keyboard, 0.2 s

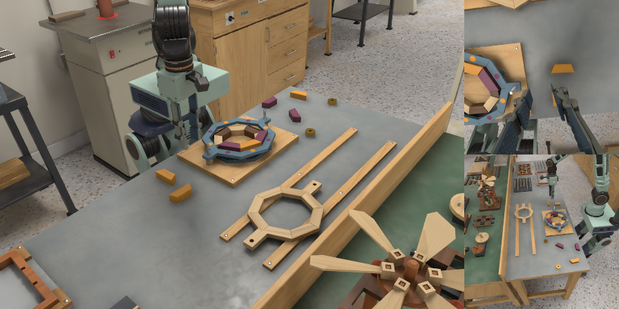R -136 511 837, 0 100 1, -55 1 -83, 38. Base. Camera 662, -3 56 83, 100 5 0

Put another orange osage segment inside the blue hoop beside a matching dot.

> a34 f2 s31 e4
